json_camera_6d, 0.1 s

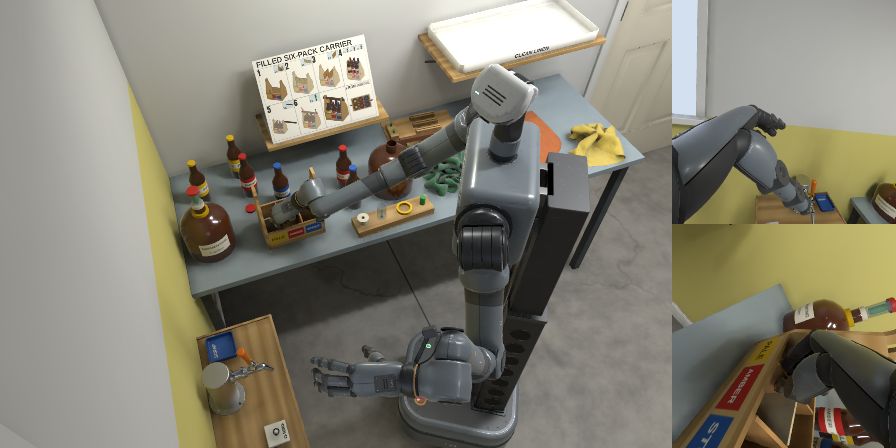R -189 -4 1944, -12 29 95, -93 30 -21, 0, tips 17 39 123, 24 54 124, 6 54 124, -14 43 56. L 13 268 1089, -54 -10 84, 84 -17 52, 96, tips 17 13 122, 29 -106 123, 6 -107 125, -18 -107 121. Base. Camera 1565, -6 -63 -77
{"right": {"position": [-0.189, -0.004, 1.944], "rotation": [0.350, 0.907, -0.235, -0.929, 0.303, -0.214], "gripper": 0.000, "thumb": [0.017, 0.039, 0.123], "index": [0.024, 0.054, 0.124], "middle": [0.006, 0.054, 0.124], "ring": [-0.014, 0.043, 0.056]}, "left": {"position": [0.013, 0.268, 1.089], "rotation": [-0.088, -0.981, -0.173, 0.840, -0.166, 0.516], "gripper": 0.096, "thumb": [0.017, 0.013, 0.122], "index": [0.029, -0.106, 0.123], "middle": [0.006, -0.107, 0.125], "ring": [-0.018, -0.107, 0.121]}, "base": [0.000, 0.000, 0.000]}

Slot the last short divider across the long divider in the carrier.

{"right": {"position": [-0.188, -0.003, 1.946], "rotation": [0.350, 0.907, -0.237, -0.929, 0.303, -0.211], "gripper": 0.000, "thumb": [0.017, 0.038, 0.123], "index": [0.024, 0.053, 0.124], "middle": [0.006, 0.053, 0.124], "ring": [-0.013, 0.043, 0.056]}, "left": {"position": [0.013, 0.268, 1.090], "rotation": [-0.088, -0.981, -0.173, 0.840, -0.166, 0.516], "gripper": 0.096, "thumb": [0.017, 0.013, 0.122], "index": [0.029, -0.106, 0.124], "middle": [0.006, -0.107, 0.125], "ring": [-0.018, -0.107, 0.121]}, "base": [0.000, 0.000, 0.000]}
